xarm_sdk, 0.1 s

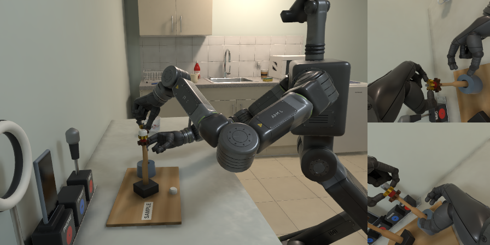R 557 250 94, 16 96 -21, 99 -16 0, 42, tips 15 18 124, 24 75 125, 6 75 125, -10 40 67, -22 39 60. L 572 310 189, 32 37 -87, -78 63 -2, 13, tips 18 -27 107, 17 -65 108, 6 -45 64, -10 -43 56, -22 -42 51. Base. Camera 146 1078 453, 32 -91 -27, -95 -33 -1
right.set_servo_cartesian([556.7, 250.1, 94.2, 179.4, -77.8, 81.3])
right.set_gripper_position(371)
right.move_thumb(15.1, 18.1, 124.2)
right.move_index(23.6, 75.1, 125.4)
right.move_middle(6.0, 75.0, 125.3)
right.move_ring(-9.7, 40.4, 66.6)
right.move_little(-21.7, 38.9, 59.9)
left.set_servo_cartesian([571.9, 309.9, 188.6, -178.6, 29.4, -128.0])
left.set_gripper_position(113)
left.move_thumb(17.6, -27.3, 106.6)
left.move_index(17.5, -65.3, 108.3)
left.move_middle(6.3, -44.9, 63.6)
left.move_ring(-10.4, -42.5, 56.5)
left.move_little(-22.0, -41.7, 51.0)
base.move(0.0, 0.0, 0.0)

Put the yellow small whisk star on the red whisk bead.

right.set_servo_cartesian([556.5, 250.2, 94.2, 179.3, -77.8, 81.4])
right.set_gripper_position(373)
right.move_thumb(15.2, 17.8, 124.3)
right.move_index(23.7, 74.5, 125.5)
right.move_middle(6.0, 75.2, 125.4)
right.move_ring(-9.7, 40.0, 66.4)
right.move_little(-21.5, 38.9, 60.0)
left.set_servo_cartesian([571.2, 309.9, 188.1, -178.6, 29.3, -127.1])
left.set_gripper_position(83)
left.move_thumb(16.6, -28.3, 106.6)
left.move_index(17.5, -62.4, 107.3)
left.move_middle(6.3, -44.9, 63.7)
left.move_ring(-10.5, -42.6, 56.6)
left.move_little(-21.6, -41.7, 50.9)
